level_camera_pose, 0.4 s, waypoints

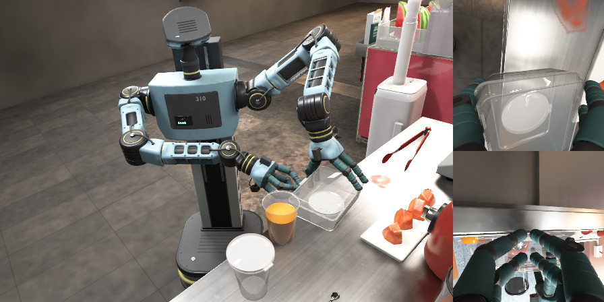R 134 594 733, 81 31 -50, 53 0 85, 2, tips 19 -9 131, 19 9 131, -19 9 131, -19 -9 131. L 237 571 721, 23 95 -22, 71 -32 -63, 112, tips 19 78 125, 19 -64 131, -19 -64 131, -19 78 125. Camera 1510, -5 52 85, 99 10 0
R533649433581531450553500585002t500500500i500500500m500500500r500500500 L559643430523595478571468437112t500500500i500500500m500500500r500500500

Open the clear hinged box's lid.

R535648432578531445558500582002 L560644430522595480571470436110t500481508i500524505m500524505r500477510
